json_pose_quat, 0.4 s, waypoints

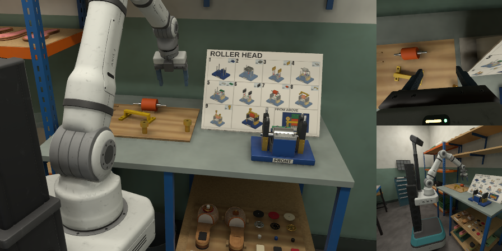R 664 95 158, 34 5 -94, 28 -96 5, 84. Base. Camera -446 -480 547, 83 38 -41, 42 -91 1
{"arm": {"position": [0.664, 0.095, 0.158], "rotation": [0.001, 0.975, 0.143, 0.172], "gripper": 0.084}, "base": [0.000, 0.000, 0.000]}

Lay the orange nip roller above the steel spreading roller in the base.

{"arm": {"position": [0.694, 0.217, 0.120], "rotation": [-0.025, 0.974, 0.146, 0.174]}}
